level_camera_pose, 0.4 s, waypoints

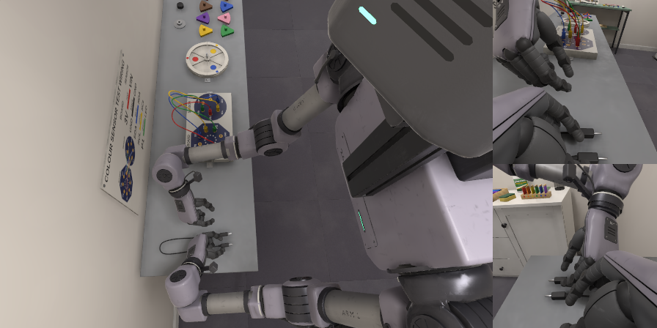R -66 944 201, 61 79 5, -12 15 -98, 10, tips 15 29 125, 22 64 125, 5 44 74, -11 40 66, -27 37 59. L -34 982 110, 61 79 12, 38 -15 -91, 10, tips 15 -29 124, 22 -64 126, 5 -43 74, -11 -40 66, -27 -38 59. Base. Camera 1812, 5 92 38, 100 -6 0
R483736300561579505488515402010t500500500i500500500m500500500r500500500l500500500 L492746277561579512538485409010t500500500i500500500m500500500r500500500l500500500 B500500500

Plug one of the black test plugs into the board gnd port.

L494750278561579512538485409010t499499499
